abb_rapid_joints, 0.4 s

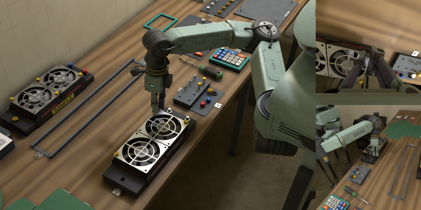R joints 61 100 -74 121 -73 98 45, 620 7 81, 0 0 -100, 30 -95 0, 14. Torso joints 575. Base. Camera 20 813 1025, 43 -59 -68, -80 -60 1
MoveAbsJ [61.1,100.0,-74.1,121.0,-73.2,98.1,45.2], vmax, fine, tool0;
g_MoveTo 13.5;
Set_torso [574.8];
Set_base [0.0,0.0,0.0];

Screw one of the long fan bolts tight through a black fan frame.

MoveAbsJ [61.0,100.4,-74.0,121.8,-72.8,97.7,-10.7], vmax, fine, tool0;
Set_base [-0.1,-0.1,0.0];
